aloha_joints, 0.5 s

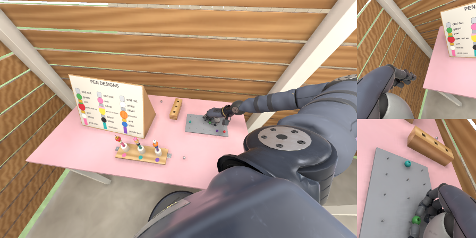R joints 56 94 -102 106 94 -9 -19, 375 -462 7, 0 0 -100, 94 35 0, 5, tips 18 32 107, 18 61 108, 6 43 74, -10 40 66, -21 39 60. L joints 102 76 -60 116 87 -98 38, 445 354 442, 0 0 -100, -100 0 0, 96, tips 15 12 123, 21 -106 124, 4 -106 125, -13 -107 122, -28 -104 102. Torso joints 721. Base. Head -34 52. Camera 112 -42 625, 51 -35 -79, -56 -83 0
[1.783, 1.331, -1.046, 2.020, 1.525, -1.706, 0.661, 1.00, 0.015, 0.012, 0.123, 0.021, -0.106, 0.124, 0.004, -0.106, 0.125, -0.013, -0.107, 0.122, -0.028, -0.104, 0.102, 0.986, 1.641, -1.777, 1.842, 1.632, -0.160, -0.331, 0.06, 0.018, 0.032, 0.107, 0.018, 0.061, 0.108, 0.006, 0.043, 0.074, -0.010, 0.040, 0.066, -0.021, 0.039, 0.060, 0.721, 0.000, 0.000, 0.000, -0.595, 0.904]

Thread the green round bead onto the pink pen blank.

[1.783, 1.332, -1.046, 2.021, 1.526, -1.706, 0.661, 1.00, 0.015, 0.012, 0.123, 0.021, -0.106, 0.124, 0.004, -0.106, 0.125, -0.013, -0.107, 0.122, -0.028, -0.104, 0.102, 0.992, 1.658, -1.762, 1.860, 1.618, -0.181, -0.314, 0.02, 0.018, 0.034, 0.105, 0.019, 0.056, 0.107, 0.006, 0.043, 0.071, -0.010, 0.040, 0.063, -0.021, 0.039, 0.057, 0.721, 0.000, 0.000, 0.000, -0.595, 0.904]
